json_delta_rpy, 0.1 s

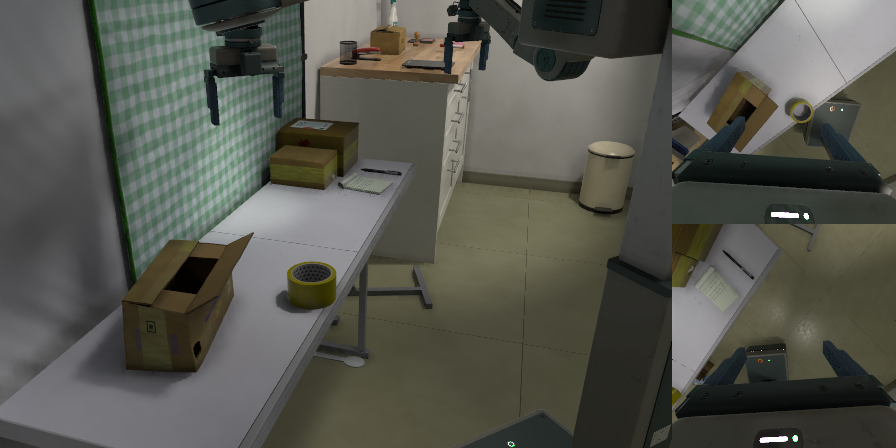R 724 -239 344, 0 0 -100, 0 -100 0, 110. L 416 515 361, 0 0 -100, 0 -100 0, 110. Camera -621 882 626, 81 -43 -41, -47 -88 1

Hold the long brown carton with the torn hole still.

{"left": {"position": {"x": -3.4, "y": 8.0, "z": -8.0}, "rotation": {"roll": -1.2, "pitch": 1.8, "yaw": 1.0}, "grip": 0.95}}
